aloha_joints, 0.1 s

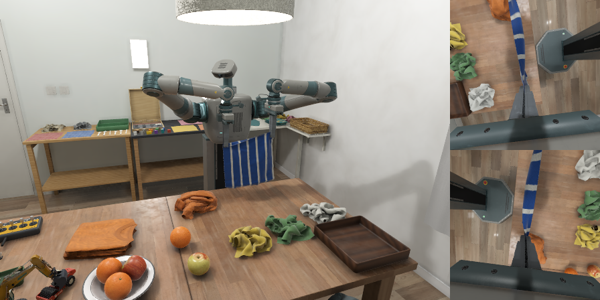R joints 125 35 -104 127 117 -80 -5, 438 -132 293, 0 0 -100, 100 0 0, 2. L joints 112 36 -83 124 115 -95 1, 438 129 322, 0 0 -100, -100 0 0, 2. Torso joints 630. Base. Camera 1730 -536 712, -91 28 -32, 30 96 0
[1.954, 0.624, -1.457, 2.172, 2.012, -1.663, 0.015, 0.01, 2.178, 0.619, -1.813, 2.208, 2.039, -1.394, -0.080, 0.02, 0.630, 0.000, 0.000, 0.000]

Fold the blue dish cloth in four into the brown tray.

[1.967, 0.629, -1.441, 2.241, 2.045, -1.644, 0.079, 0.00, 2.192, 0.626, -1.796, 2.278, 2.056, -1.378, -0.020, 0.00, 0.630, 0.000, 0.000, 0.000]
